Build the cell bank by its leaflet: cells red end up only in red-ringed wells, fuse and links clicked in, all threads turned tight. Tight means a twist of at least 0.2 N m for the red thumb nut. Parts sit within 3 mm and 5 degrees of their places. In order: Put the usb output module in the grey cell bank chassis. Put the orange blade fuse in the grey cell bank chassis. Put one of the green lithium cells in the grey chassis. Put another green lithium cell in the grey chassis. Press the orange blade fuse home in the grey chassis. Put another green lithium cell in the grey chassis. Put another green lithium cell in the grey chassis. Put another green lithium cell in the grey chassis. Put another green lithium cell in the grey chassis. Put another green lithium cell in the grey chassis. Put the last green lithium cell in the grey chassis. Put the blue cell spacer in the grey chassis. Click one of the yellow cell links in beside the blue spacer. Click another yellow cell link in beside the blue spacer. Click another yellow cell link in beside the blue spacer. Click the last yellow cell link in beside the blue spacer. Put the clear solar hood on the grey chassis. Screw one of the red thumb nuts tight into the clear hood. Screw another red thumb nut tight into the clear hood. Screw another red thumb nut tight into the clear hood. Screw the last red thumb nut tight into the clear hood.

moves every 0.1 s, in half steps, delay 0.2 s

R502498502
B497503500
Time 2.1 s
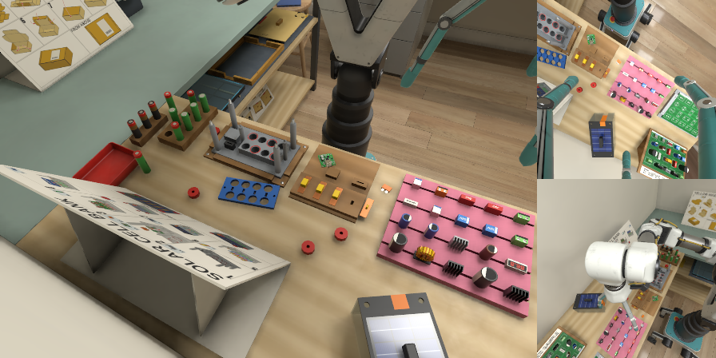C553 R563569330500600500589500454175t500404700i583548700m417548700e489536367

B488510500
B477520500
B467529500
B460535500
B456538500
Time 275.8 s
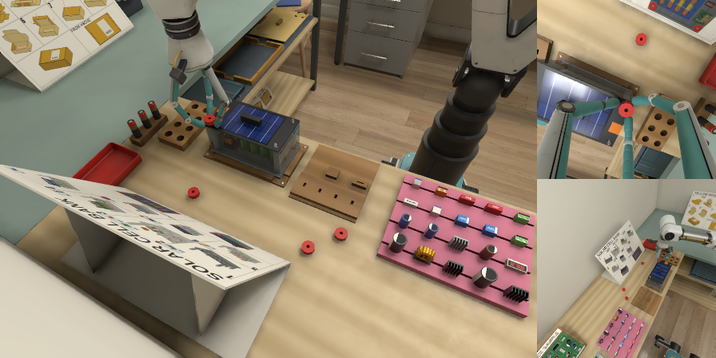C553 R459620384501600500418500557031t500478699i520508699m483514699e489565469

R504490500m497499501
R504480500t500504499i494497498m505497499
R500466488500488502500t500510498i487493496m514493496e494500483
R492456469500466502500t500514496i482490494m520490494
R483458443500438500500t500496502i505503502m497503502
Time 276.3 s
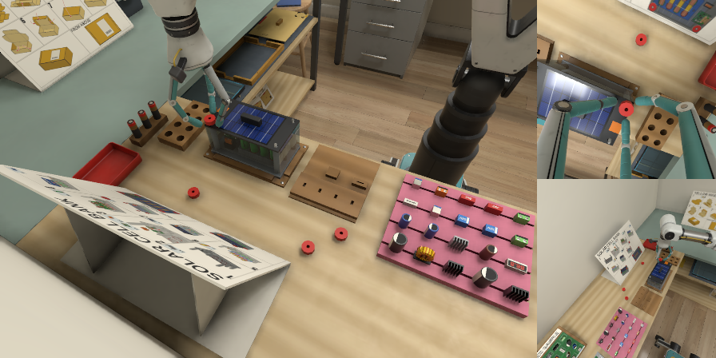C553 R459618384501600500417500556034t500477698i519511699m478511699e489565469

R477474423500408500500t500491503
R473496410500388500500m488507504
R473514406500376500500
R473530410500372500500e492518404
R476546416500370502500e496510421
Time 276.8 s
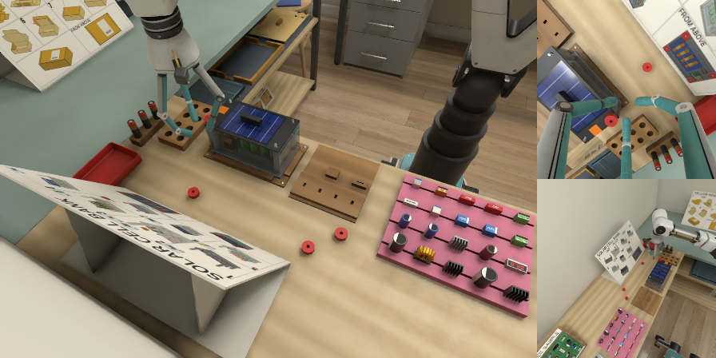C553 R455613371501600500400501507036t500476700i521512700m479512700e486570454

R479558427498370502500
R481572439498368502500
R488580454498382502500
R492580471500408502500
R498562486500438502500
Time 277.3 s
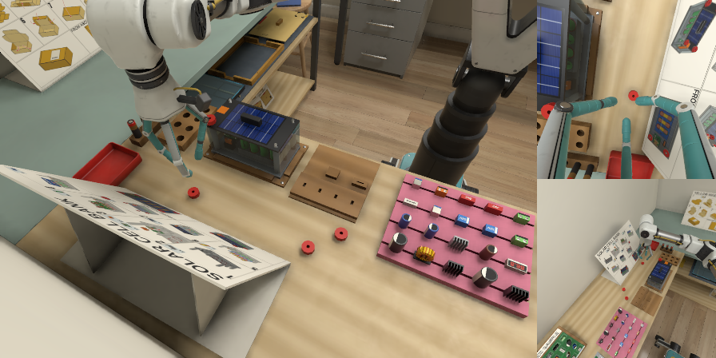C553 R450625355501600500433501426036t500475700i521512700m478512700e485574438

R501538494
hold
hold
hold
hold
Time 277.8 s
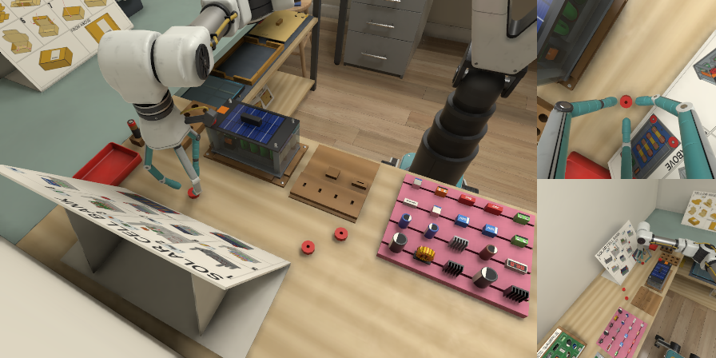C553 R449635352500600500462500408036t500475700i521512700m478512700e486578435

R504520502500480500500
R504542502500464500500
R502550502500466500500
R502540502498478500500
R502524502
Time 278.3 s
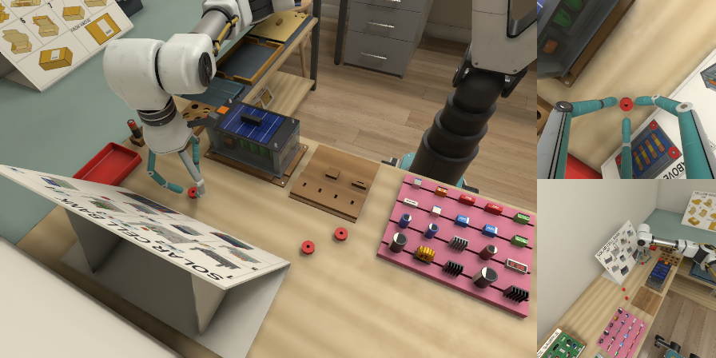C553 R449639352500600501473501404036t500475700i521512700m478512700e486579436

hold
hold
R504498500
hold
hold
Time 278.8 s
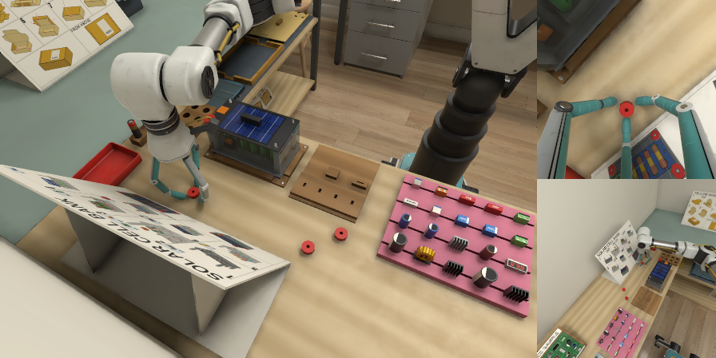C553 R449644352500600500479500402036t500475700i521512700m478512700e486580437

Rt500506500i495497500m505497500
hold
Rt500506500m505497500
Rt500502499i498499499m502499499
Rt500506498i493496497m508496497
Rt500509497i488493496m512493496
R502490500i489494497m511494497
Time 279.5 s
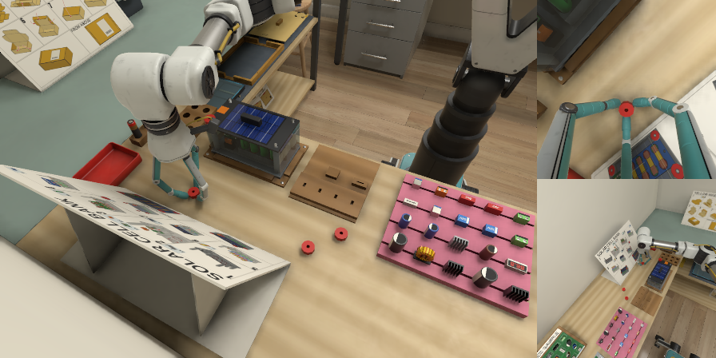C553 R449644352500600500479500402024t500482700i516509700m484509700e486580437

R502480500
R504458502500492500500
R507430509500476500500
R513400524500446500500e494462515
R525378545500410500500
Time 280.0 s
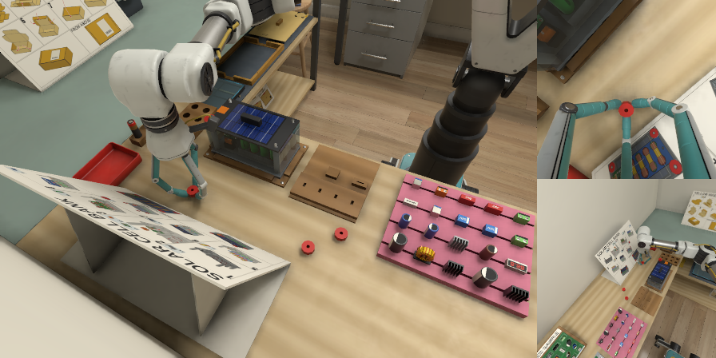C553 R449641352500600500480500402021t500484699i514508699m485509699e486580437

R535374573500380500500
R548384599500364500500
R556402620502358500500
R562422633502356500500
R567444641502358500500
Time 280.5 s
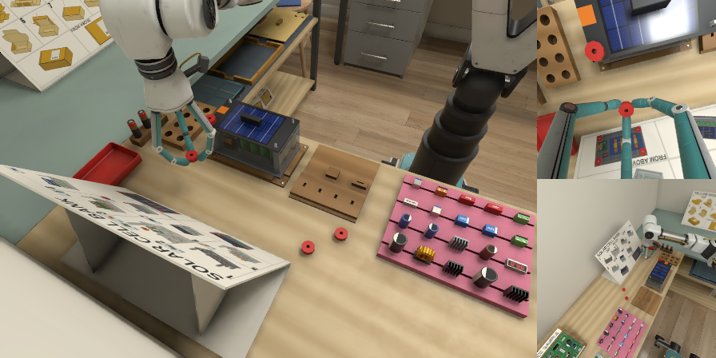C553 R453620362500600499540500408020t500484699i514508699m485509699e485571446

R570464646502358498500
R566486635502378498500
R555508610502410498500
R537518575500446498500
R523514541500472498500
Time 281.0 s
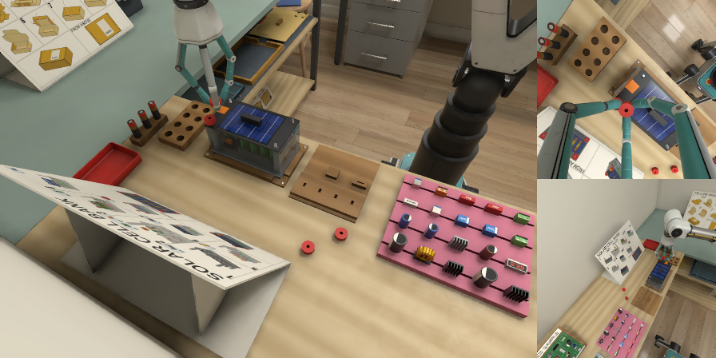C553 R466609390499600500598501481020t500484699i514508699m485509699e492560475

hold
R505500505500496498500
Rm509493496
hold
R502498502
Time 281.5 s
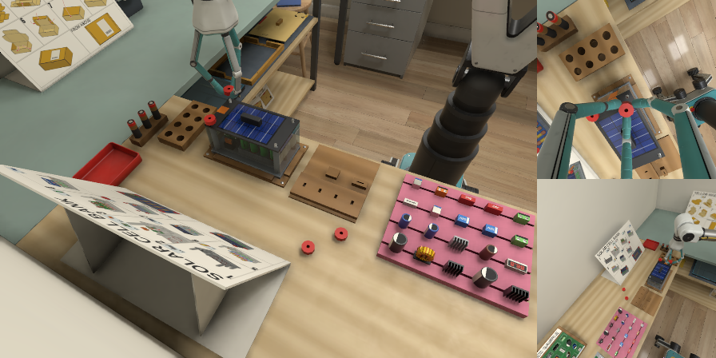C553 R470612399500600500600500505020t500484699i514508699m485509699e497555486

R501508506e503504506
R499518512
R498526514
R498528514
R499522510i491494497m510495497
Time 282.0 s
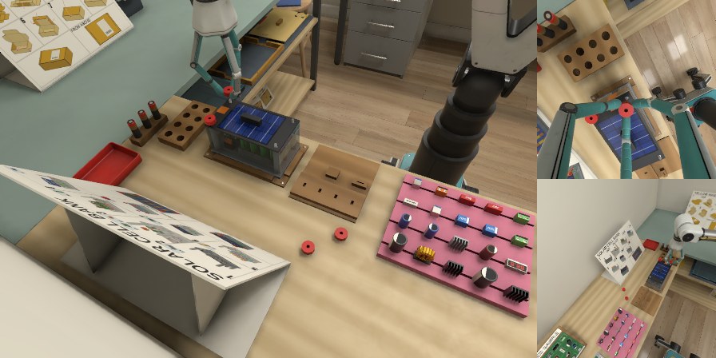C553 R470613400500600500600500505020t500484699i514508699m485508699e498555487

R500512504
R502504502
R504500500
hold
R504498502
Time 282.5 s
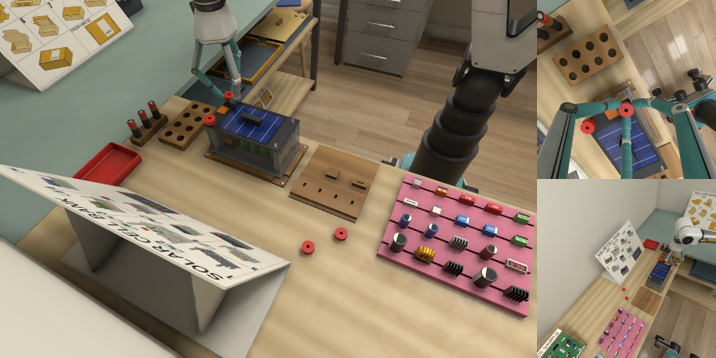C553 R469618401500600500600500505020t500484699i514508699m485508699e499554488

hold
R502498502
hold
R500500500
R502502500
R502504500
R504502500
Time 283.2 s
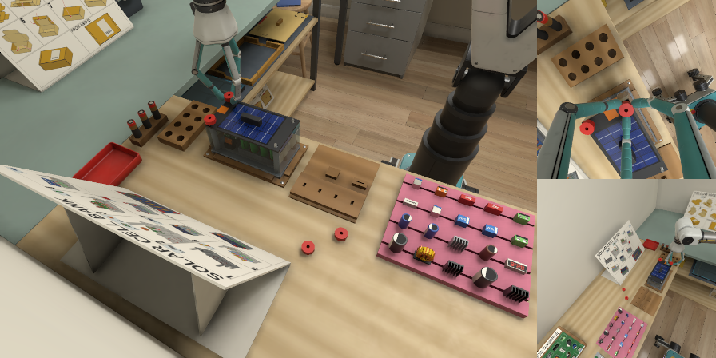C553 R469618402500600500600500505021t500484699i514508699m485509699e499554489

hold
hold
R504502500500546500500t500511497i486491494m515491494
R504502500500592500500t500512496i484490493m517490493
R504500500500628500500
R504500500500642500500t500513496m515489494
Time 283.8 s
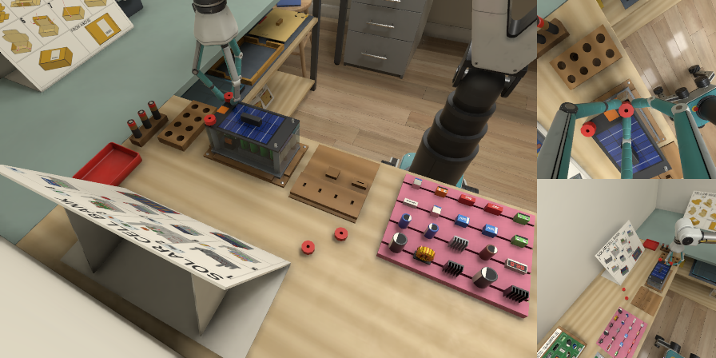C553 R469619401500600500600500500020t500484699i514508699m486509699e499554489

R504500500500648500500m514488494
R504500500500650500500i483491494e498506498
R504500500500650500500
R504500500500650500500
R504500500500650500500
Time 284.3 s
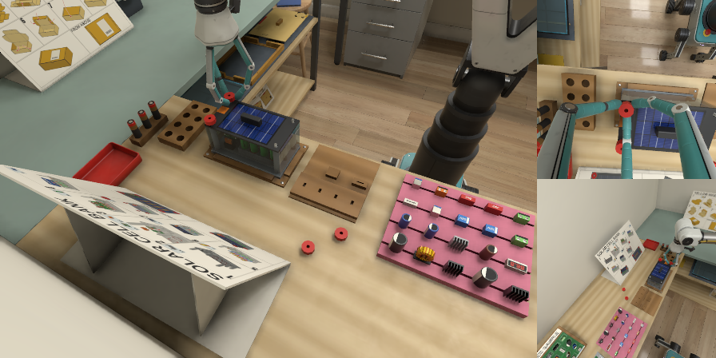C553 R469619401500600500551500414019t500484699i514508699m486509698e499553489

R504500500500650500500
R502500500500650500500
R502500500500650498500
R502500500500650498500
R502500500500650500500
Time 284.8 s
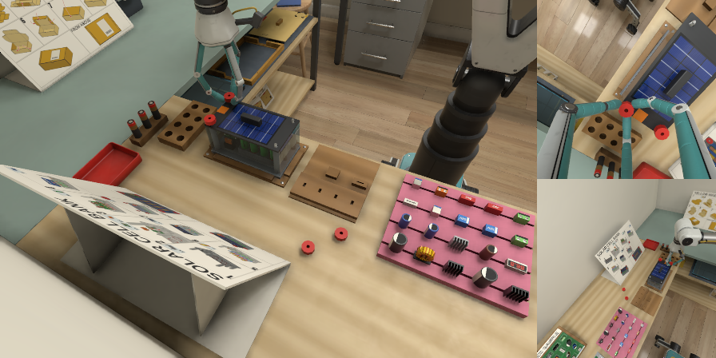C553 R469619401499600500452500412019t500484699i514508699m486509698e499554488

R504500500500650500500e500502500
R504500500500650500500m514487494
R502500500500650500500
R502500500500650500500
R502500500500650500500
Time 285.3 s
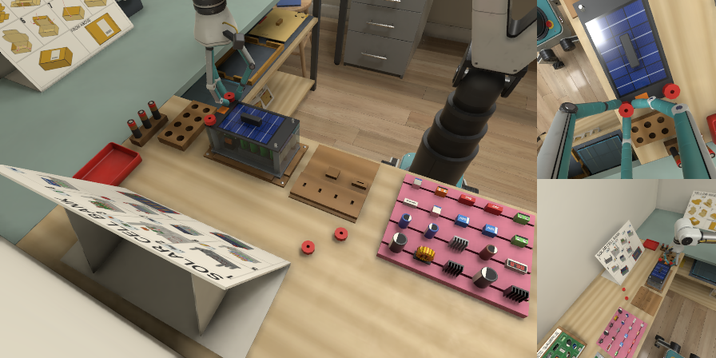C553 R469619401500600500400500496019t500484699i514508699m486508698e499553488

R504500502500650500500
R504500502500650500500e500504500
R504500500500642500500
R504500500500604500500
R504500500500560500500
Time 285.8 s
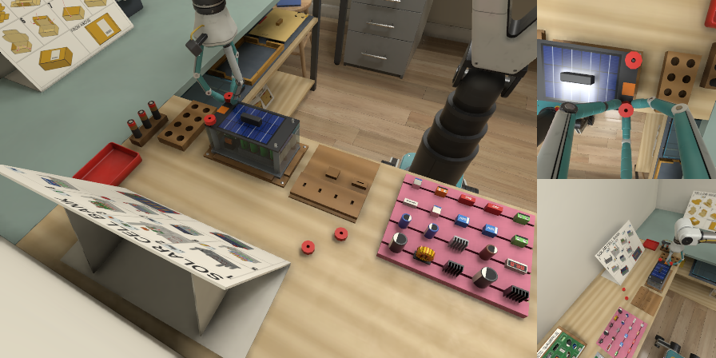C553 R469619401500600500445500584019t500484699i514508699m486508699e499553488

hold
Ri485490494
hold
hold
R504498500500492500500t500506498i492495497m507494497
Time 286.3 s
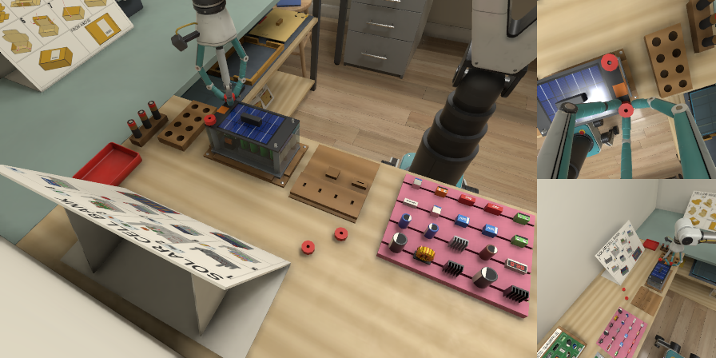C553 R469619401500600500478500597019t500484699i514508699m486508699e499553489

R504498500500474500500t500501500i499500500m500500501
R504496500500434500500t500499500i501501500m499500500
R504496500500394500500t500499500i501501500m499501500
R504496500500364500500t500498500i502500500m499501500
R504496500500352500500t500498500i502501500m498502500
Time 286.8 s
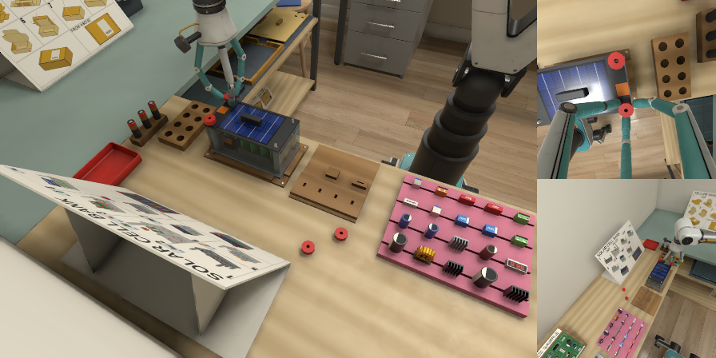C553 R469619401500600500458500591023t500482699i515509699m484508699e499553489

R504496500500346500500t500494500i505503500m496503500
R504496500500344500500t500495500m496503500
R502496500500344500500i504502500
R502496500500344500500e500506502
R502496500500342500500
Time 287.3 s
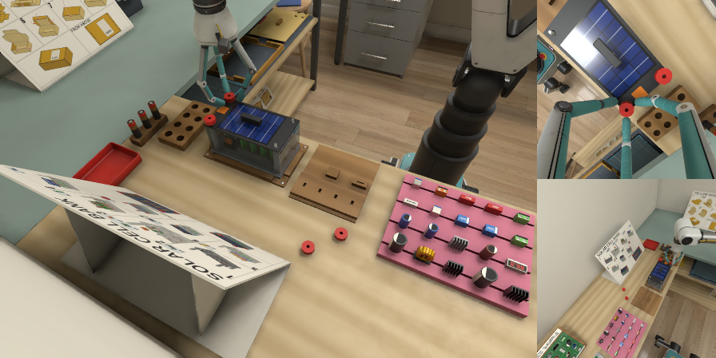C553 R469619401500600500402500522033t500476699i520512699m480511699e499553488

R502498500500342500500m499500500
R504498500500342500500
R504496500500344500500
R504496500500344500500t500499500
R502496502500344500500e500504500
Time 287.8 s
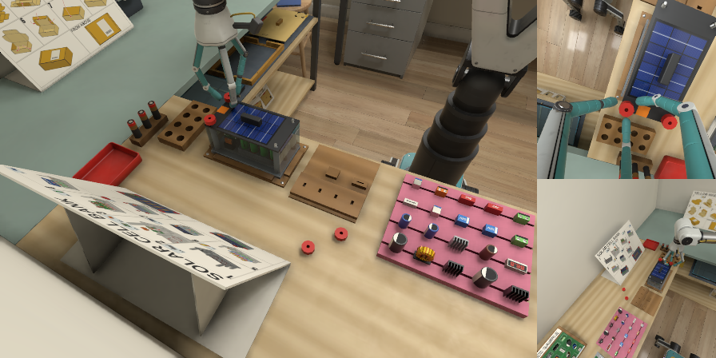C553 R469619401500600500445500417036t500476699i521512699m478512699e499554488

R502498500500344500500
R502498500500344500500
R504498500500342500500
R504498500500342500500
R504496502500342500500
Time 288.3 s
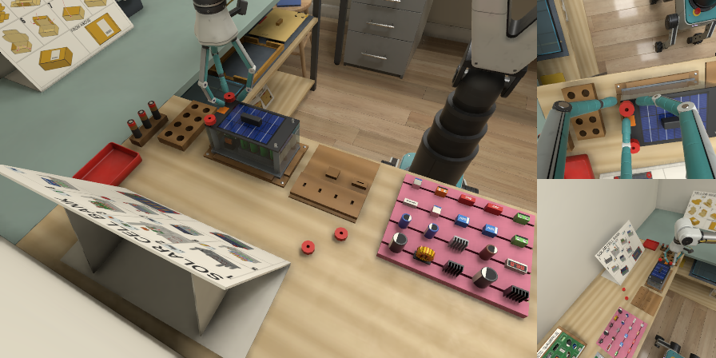C553 R469619401500600500538500407037t500475699i521512699m478512699e499554488

R502496500500344500500e500508502
R502496500500344500500
R502496500500344500500
R502498500500344500500
R504498500500342500500
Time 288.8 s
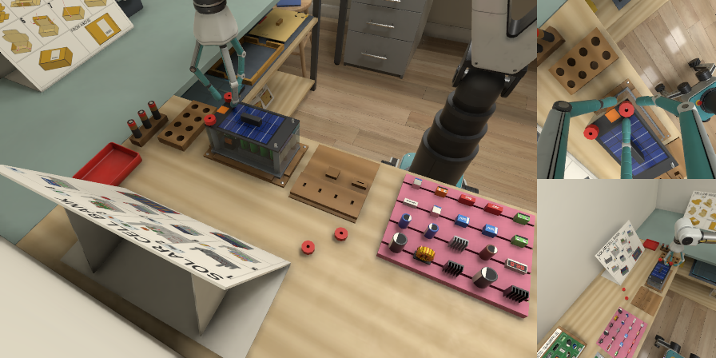C553 R469618401500600500600500502037t500475699i521512699m478512699e499554488

R504498500500342500500
R504498500500350500500
R502496500500392500500
R502496500498438500500
hold
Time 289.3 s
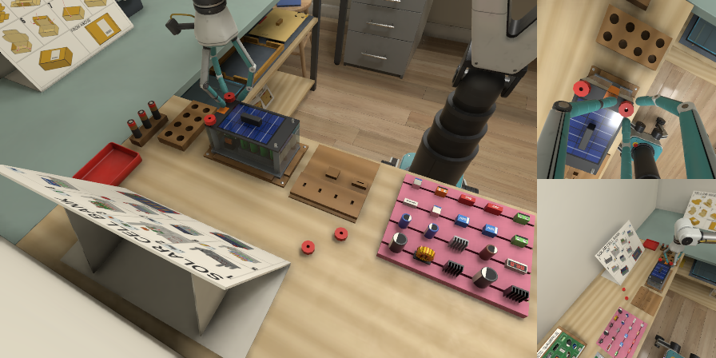C553 R469619401500600500547500588037t500475699i521512699m478512699e499554488

hold
hold
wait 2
Rt500504500i496498500m504498500
Rt500510500i491495500m509495500
Rt500502500i497498500m503498500
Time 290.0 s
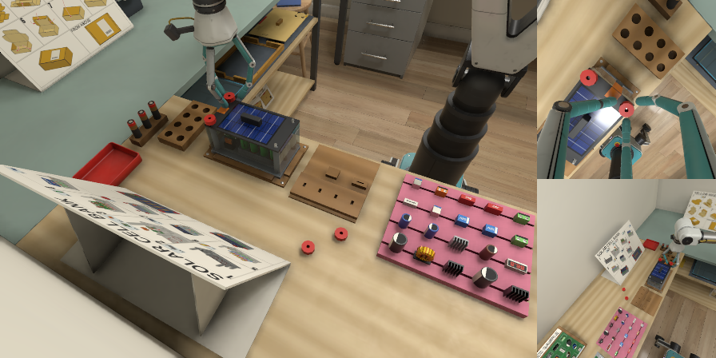C553 R469619401500600500530500595037t500475699i521512699m478512699e499554488

Rt500508498i489494497m511494497
Rt500503500i501500500m500501500
Rt500503501i501501501
Rt500502499i494497498m506497498
Rt500509496i485491495m516490494
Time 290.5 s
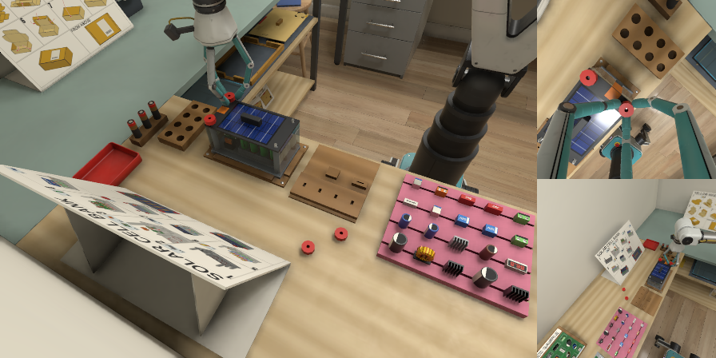C553 R469619401500600500530500595022t500482698i515508698m485508699e499554488

Rt500517493i477486490m524486490
Ri478488491
R504496500500526500500
R504496500500574500500t500515495
R504496500500618500500e500502500
R504496500500644500500i478490491m521486491
R504496500502654500500
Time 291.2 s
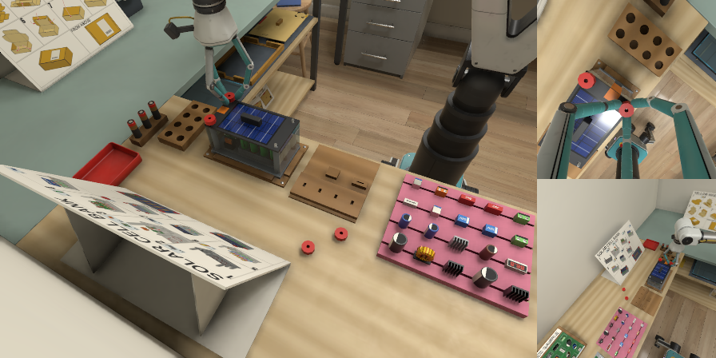C553 R469619401500600500543500590019t500484698i514506698m487509699e499554488

R504496500502658500500i477491491m521485491
R502496500502658500500
R502498500500658502500e500502500
R502496500500660502500
R502496500500660502500
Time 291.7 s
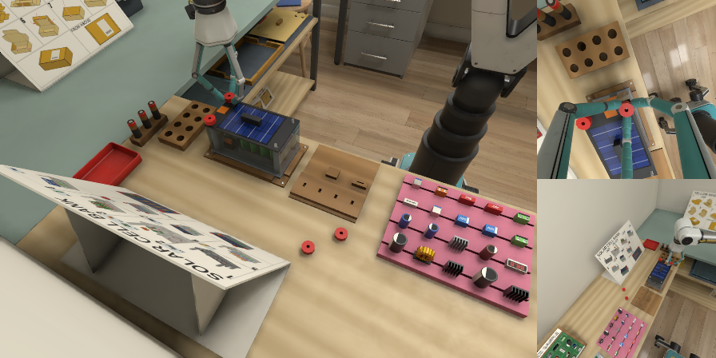C553 R469619401500600500600500509019t500484698i514506698m487508699e499554488

R502498500500660500500
R502496500500660500500i476492491m520484490
R502496500500660500500
R502496500500660500500e498502498
R502496500500660500500
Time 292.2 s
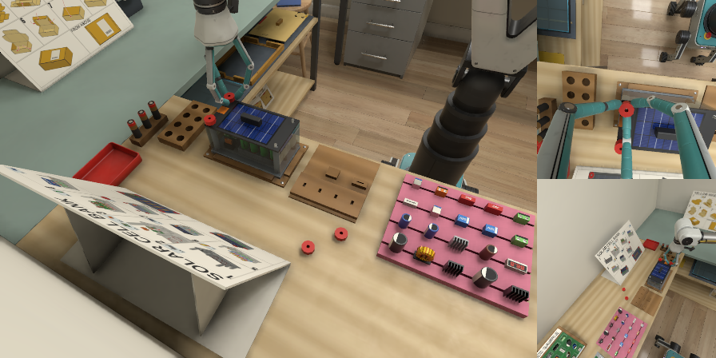C553 R469619401500600500553500415019t500484698i514507698m486508699e499554488

R502496502500660500500
R502498502500658500500
R502496502500658500500
R502496502500660500500
R502496502500660500500e500504500
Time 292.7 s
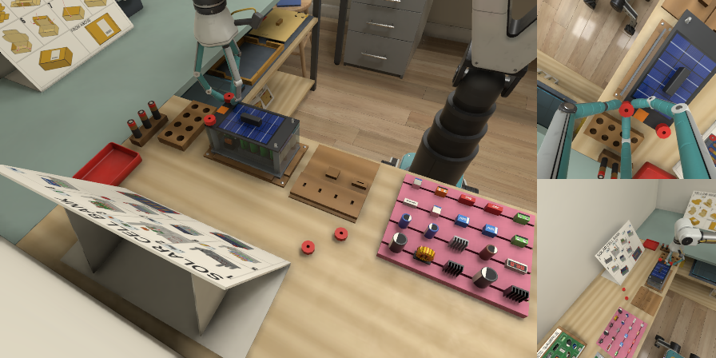C553 R469619401500600500448500415019t500484698i514507698m486508699e499553488

R504496502500660500500
R504498502500660500500
R504496502502660500500
R504496502502660500500
R504496502500658500500
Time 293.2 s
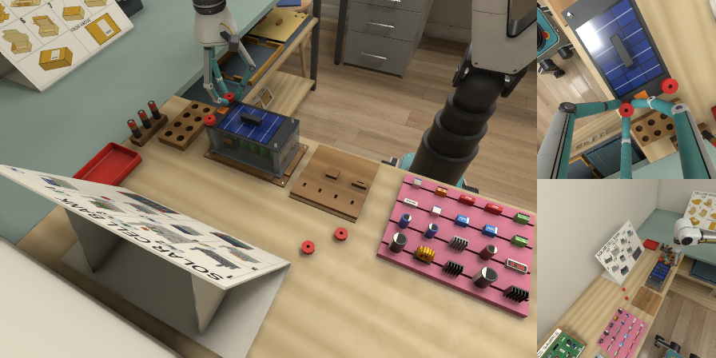C553 R469619401500600500400500498019t500484698i514507698m486507699e499553488

R504496502500658500500
R504496502500632500500
R504496500500586500500t500514496i478491491m522486490
hold
R504496500
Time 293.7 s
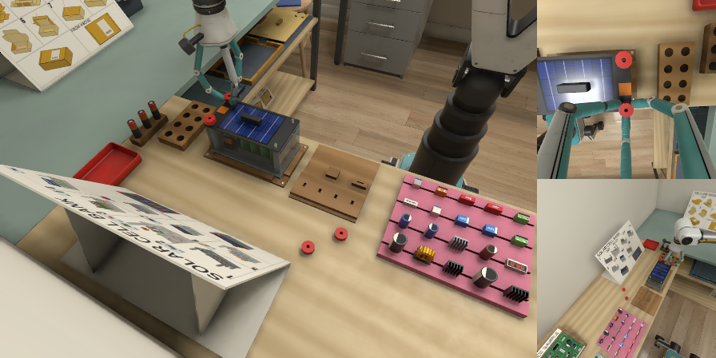C553 R469619401500600500460500592019t500484698i513507698m486507699e499552488

hold
hold
R504496500500492500500t500511497i483493494m517489493e500508502
R504496500500476500500t500504499i494498498m506496498
R504496500500434500500t500499500i501500500m499500500
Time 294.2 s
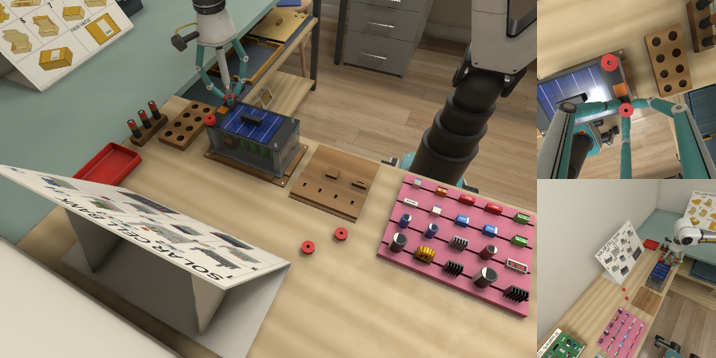C553 R469619401501600500478500597019t500484698i513507698m486507699e499552488

R504496500500394500500t500499500i501500500m499501500
R504498500500364500500t500498500i502500500m499501500
R504498500500350500500t500498500i502501500m499502500
R504498500500346500500t500495500i505503500m496504500
R504496500500344500500i506503500m496504500
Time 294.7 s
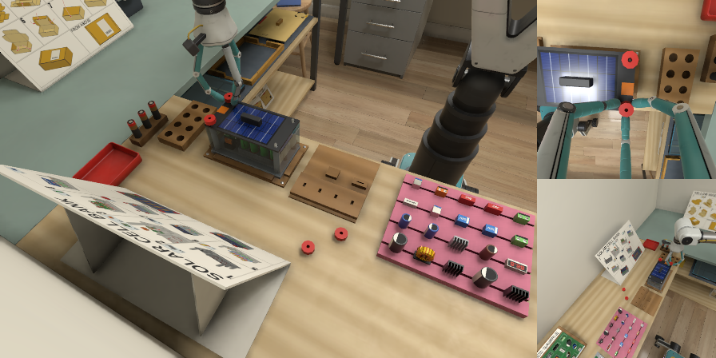C553 R469619401501600500435500576024t500481699i515509699m483508699e499553488

R502496500500344500500e500506502
R502496502498344500500t500498501i502501501
R502496500498344500500
R502498502500344500500m499500500
R504496500500342500500
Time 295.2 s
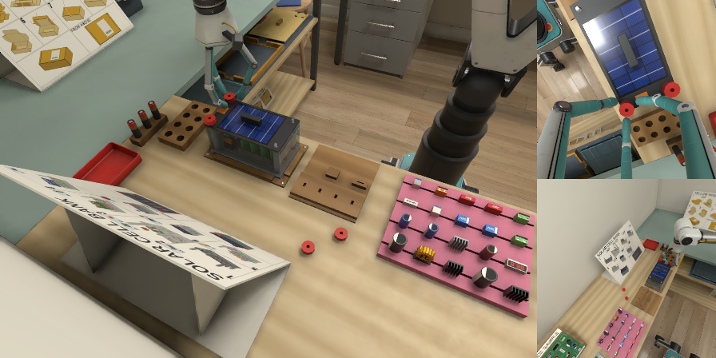C553 R469619401500600500402500478036t500476699i522512699m479512699e499553488

R502498500500342500500
R504496500500342500500e498506498
R502498500500344500500
R502496500500344500500
R502498500500344500500
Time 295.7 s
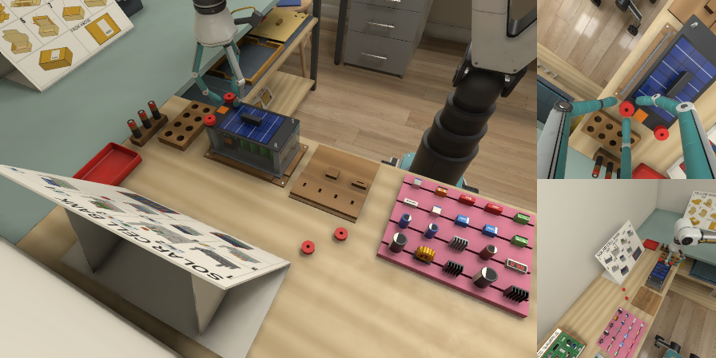C553 R469619401500600500474500403037t500475700i522512700m478512699e499553488

R504496500500344500500
R504496500500342500500
R504498500500342500500
R504498502500342500500e501506504
R502498500500344500500
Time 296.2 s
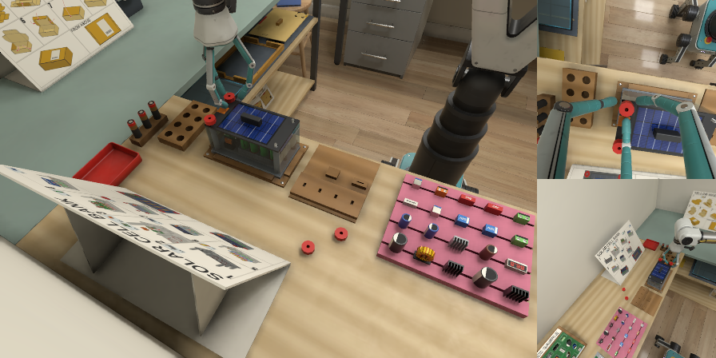C553 R469619401500600500573500432037t500475700i522512700m478512699e499554488

R502496500498344500500
R502496500498344500500
R504498500500344500500
R504498502500342500500
R504498500500350500500
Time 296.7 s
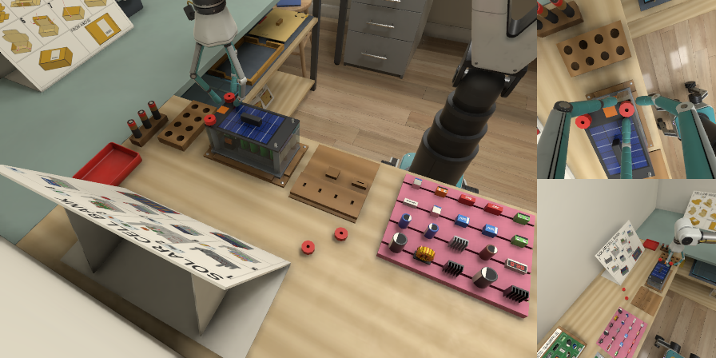C553 R469619401500600500594500534037t500475700i522512700m478512699e499554488

R502496500498392500500
R502496500498438500500
hold
hold
hold
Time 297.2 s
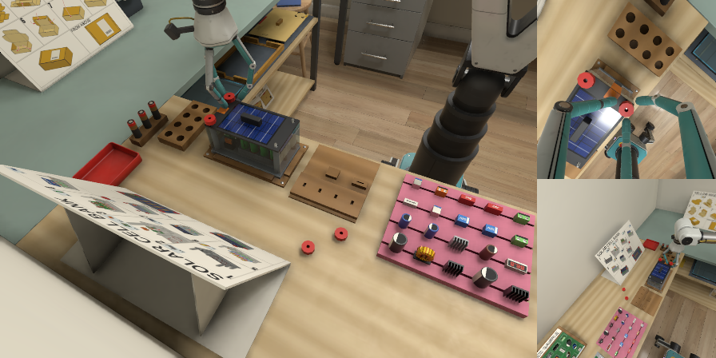C553 R469619401501600500534500594037t500475700i522512700m478512699e499554488

hold
hold
Rt500506500i494497500m504498500
Rt500511500i491495500m509495500
Rt500504499i495497498m504498499
Rt500509497i487493495m513493496
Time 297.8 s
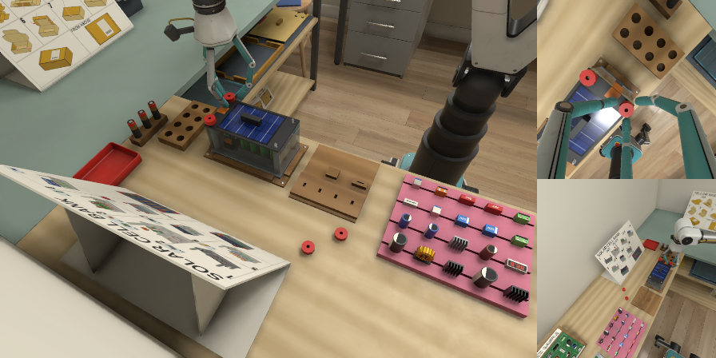C553 R469619401501600500530500595031t500479700i519511700m480511699e499554488

Rt500515494i481489492m519490493
Rt500519493i477487491m523487491
R504496500500526502500t500518494
R504496500500574502500e500504500
R504496500500618500500
R504496500500644500500i477491491m520486491
